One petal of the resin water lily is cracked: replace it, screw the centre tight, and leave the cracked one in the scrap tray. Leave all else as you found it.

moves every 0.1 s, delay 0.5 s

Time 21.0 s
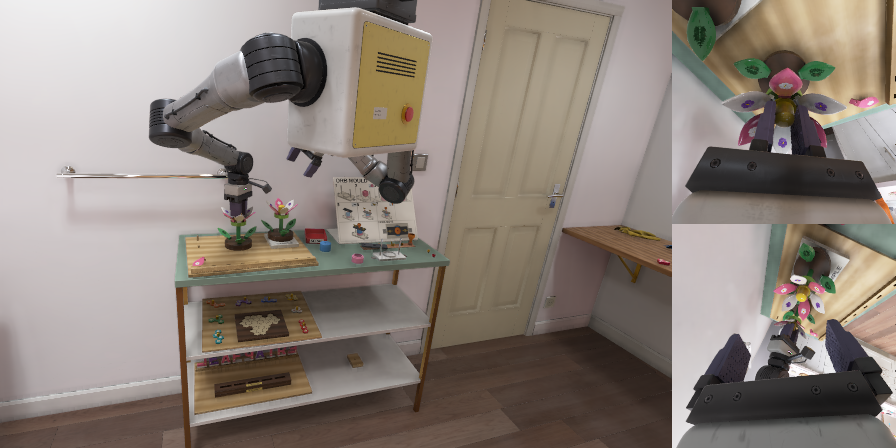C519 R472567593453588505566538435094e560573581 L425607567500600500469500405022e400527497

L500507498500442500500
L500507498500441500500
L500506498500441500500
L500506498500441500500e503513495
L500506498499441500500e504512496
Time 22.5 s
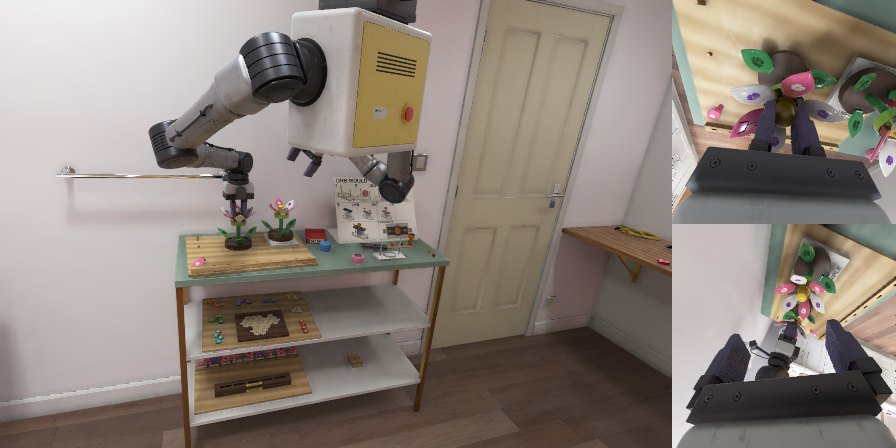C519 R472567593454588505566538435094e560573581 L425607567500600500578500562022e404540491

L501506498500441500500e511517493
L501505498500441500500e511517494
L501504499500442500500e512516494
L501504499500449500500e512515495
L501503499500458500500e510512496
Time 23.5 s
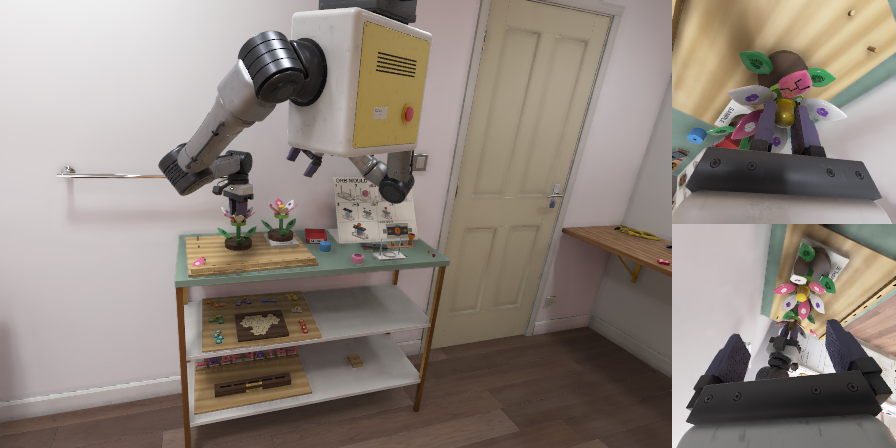C519 R472567593454588505566538435094e560573581 L425607567500600500413500548022e413554487

L500500499500501500508
L500500499500509500500
L500500500500520500500
L500499501500536500500
L500500500500549500500e489486505
L500500500500556500500
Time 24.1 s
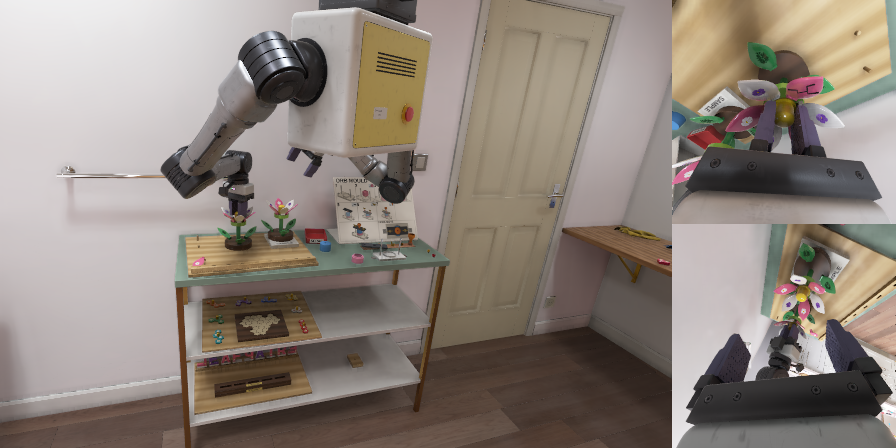C519 R473567593454588505566538435094e560573581 L425607567500600500409500541026e413555486

L500500500500558499500
L501500500500559499500
L500500500500559500500e490484506
L500500500500558500500
L499499501500558500500
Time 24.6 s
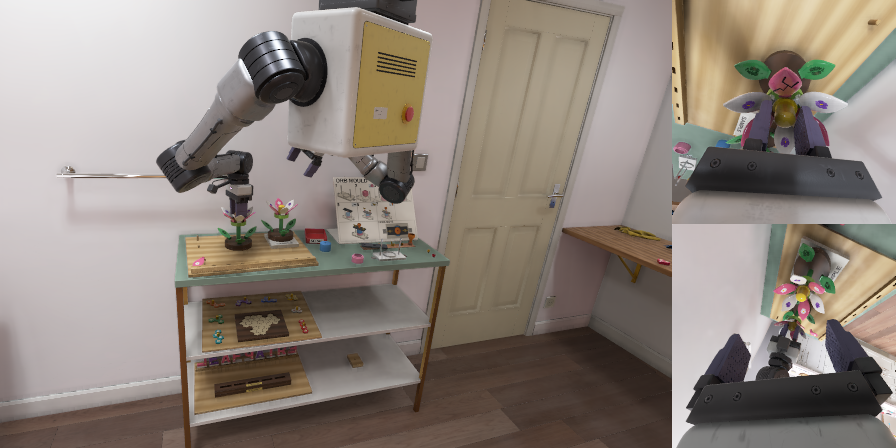C519 R472567593454588505566538435094e560573581 L425607567499600500455500589030e409550488

L500500500500558500500
L500500500500558500500e494485506
L500500500500558500500
L499500500500558500500
L500501500499558500500
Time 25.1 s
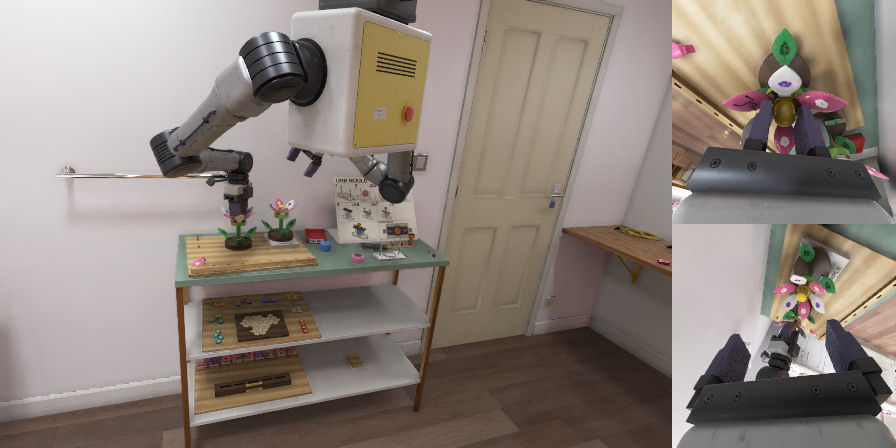C519 R473567593454588505566538435094e560573581 L425607567500600500554500584030e405543490

L500500500499558500500e497487508
L500499500500558500500
L500499500500558499500
L500500500500558499500
L501500501500558500500e498488505
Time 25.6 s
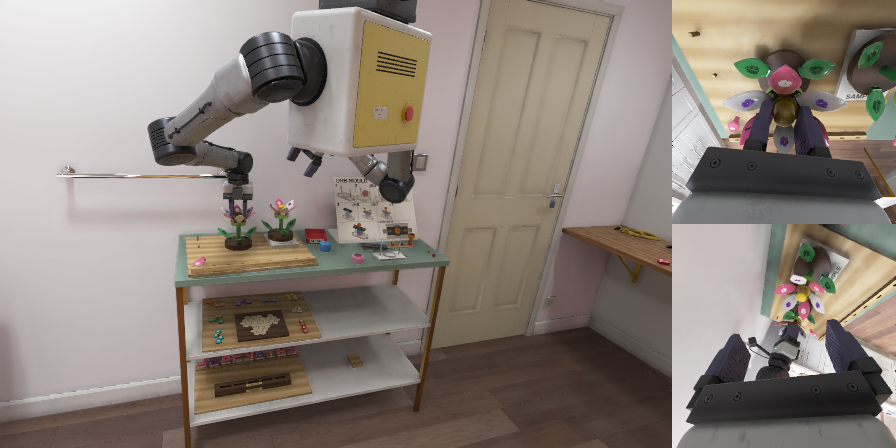C519 R473567593454588505566538435094e560573581 L425607567500600500600500495030e402536492

L500500500500558500500
L500500500500558500500
L500500500500558500500
L500500500500557500500e499489505
L500500500500549500500
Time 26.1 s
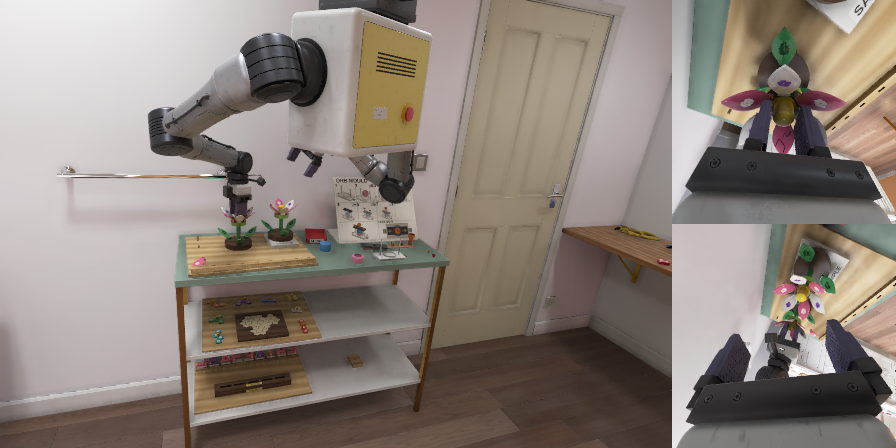C519 R473567593454588505566538435094e560573581 L425607567500600500547500412030e400531495

L499500500500538500500
L500500500500521499500
L500500500500508500500
hold
hold
